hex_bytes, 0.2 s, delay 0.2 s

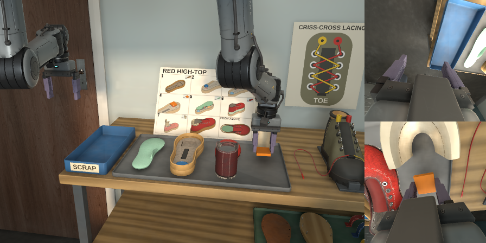R 287 495 1059, 0 100 0, 99 0 -13, 48. L -424 322 1135, 0 100 0, 99 0 -17, 94. Base. Camera 548, 0 35 94, 100 0 0

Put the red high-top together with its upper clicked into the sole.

8CD5DD7278117E74BE843800800800800800800000800800800
